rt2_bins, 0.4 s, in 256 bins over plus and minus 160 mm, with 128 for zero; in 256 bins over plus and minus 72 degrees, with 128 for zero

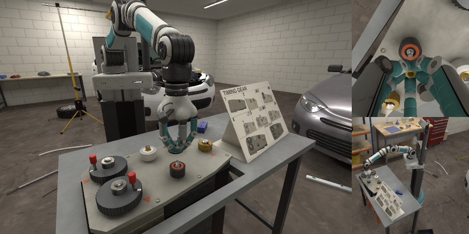R 720 264 152, 0 0 -100, -99 -16 0, 13, tips 0 -12 146, 12 -4 146, 8 12 146, -10 14 146, -14 -4 147. Base. Camera 1139 197 385, -93 14 -33, 16 99 -2

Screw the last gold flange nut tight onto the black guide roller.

0 130 127 117 128 128 128 255 128 128 128 128 128 128 128 128 128 128 128 128 128 128 128 128 128 128
